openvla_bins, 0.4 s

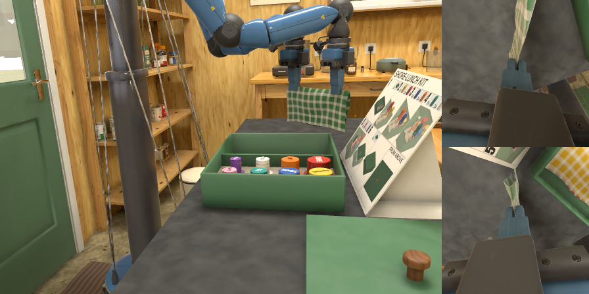R 350 -172 1117, 5 96 27, -80 20 -57, 2. L 249 -204 1249, 5 96 27, -80 20 -57, 2. Base. Camera 357, -5 -96 -27

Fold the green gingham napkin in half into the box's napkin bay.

128 128 128 128 128 128 8 128 128 128 128 128 128 8 111 84 145
